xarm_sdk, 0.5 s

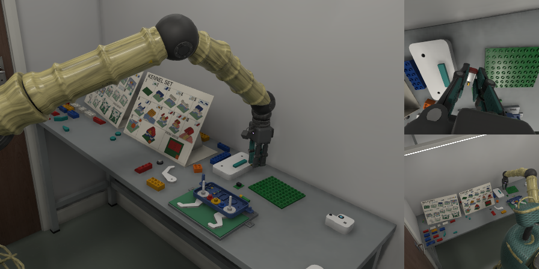R 780 -708 74, 0 -1 -100, -68 -73 0, 19. Base. Camera -466 -1082 781, 81 40 -43, 45 -89 3
arm.set_servo_cartesian([779.6, -707.6, 74.0, 179.9, -0.5, -42.9])
arm.set_gripper_position(147)
base.move(0.0, 0.0, 0.0)

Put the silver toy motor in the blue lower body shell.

arm.set_servo_cartesian([662.5, -688.5, 83.0, 180.0, 0.1, -30.2])
arm.set_gripper_position(77)
base.move(0.1, 0.0, 0.0)
